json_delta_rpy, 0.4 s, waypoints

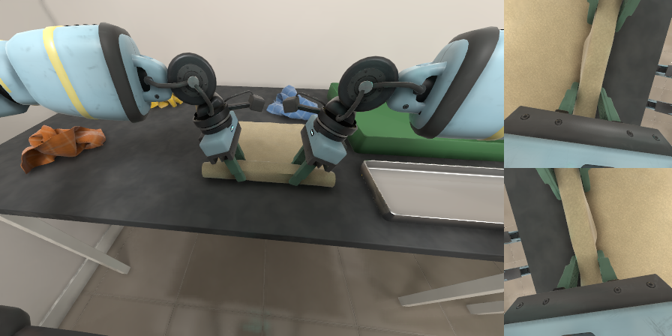R 524 -64 23, -5 34 -94, 100 0 -5, 33. L 524 60 23, -4 -35 -94, -100 -1 5, 35. Base. Head 6 46. Camera 254 8 311, 69 7 -72, 10 -100 0

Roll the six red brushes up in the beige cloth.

{"right": {"position": {"x": -3.9, "y": 0.8, "z": 9.5}, "rotation": {"roll": -0.1, "pitch": 12.3, "yaw": 0.3}, "grip": 0.28}, "left": {"position": {"x": -2.8, "y": -0.5, "z": 8.7}, "rotation": {"roll": -0.3, "pitch": 12.4, "yaw": 0.0}, "grip": 0.29}, "base": {"forward": 0.2, "left": 0.0, "turn_left": 0.0}}
